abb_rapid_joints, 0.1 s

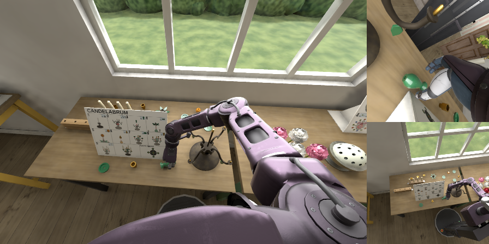R joints 68 17 -117 79 110 -53 -124, 364 6 90, 17 20 -97, -97 18 -14, 58, tips 12 4 105, 20 75 106, 5 75 105, -8 33 56, -18 33 50. Torso joints 852. Base. Camera 122 -15 762, 56 -11 -82, -19 -98 0
MoveAbsJ [67.7,16.6,-117.0,79.5,110.1,-53.2,-123.8], vmax, fine, tool0;
g_MoveTo 58.4;
Set_thumb [12.5,3.9,104.9];
Set_index [19.7,74.7,105.6];
Set_middle [5.1,75.1,105.3];
Set_ring [-8.1,33.5,55.8];
Set_little [-17.8,32.8,50.4];
Set_torso [852.0];
Set_base [0.0,0.0,0.0];

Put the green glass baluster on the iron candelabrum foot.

MoveAbsJ [67.0,16.6,-116.5,78.5,110.6,-54.4,-129.5], vmax, fine, tool0;
g_MoveTo 58.6;
Set_thumb [12.6,3.6,104.8];
Set_index [19.6,74.4,105.5];
Set_middle [5.1,75.3,105.3];
Set_ring [-8.1,33.5,55.9];
Set_little [-17.7,32.8,50.5];
Set_torso [851.0];
Set_base [-0.1,-0.2,0.0];
